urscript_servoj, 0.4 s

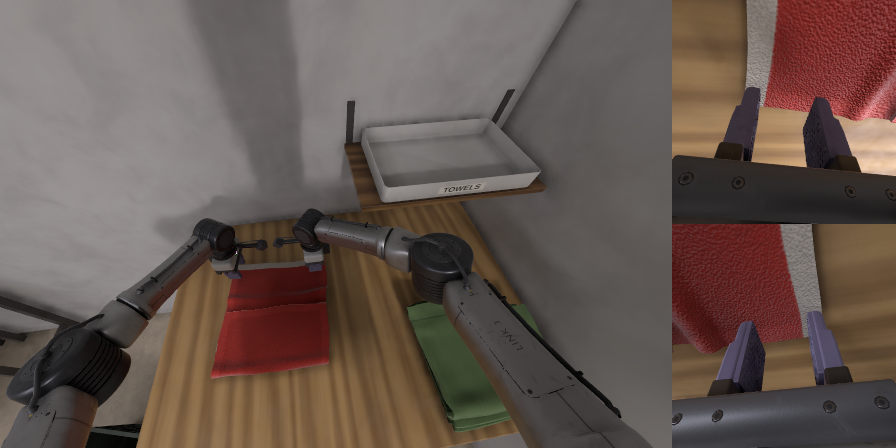R joints 73 5 -99 54 84 -73 -37, 608 -17 45, -4 1 -100, 100 -5 -4, 39. L joints 62 26 -74 61 68 -82 115, 628 225 45, -3 1 -100, -99 14 3, 39. Torso joints 343. Base. Camera 233 -14 724, 59 -11 -80, -19 -98 0
servoj([1.2685, 0.0927, -1.7228, 0.9374, 1.4595, -1.2689, -0.6400]) # right
rq_move(150) # right
servoj([1.0822, 0.4623, -1.2939, 1.0698, 1.1806, -1.4345, 2.0110]) # left
rq_move(148) # left
set_torso([0.343])
set_base([0.000, 0.000, 0.0000])

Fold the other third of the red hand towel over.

servoj([1.2315, 0.0007, -1.7015, 0.7035, 1.4829, -1.2682, -0.7877]) # right
servoj([1.0905, 0.3668, -1.2916, 0.8626, 1.1838, -1.4028, 1.9048]) # left
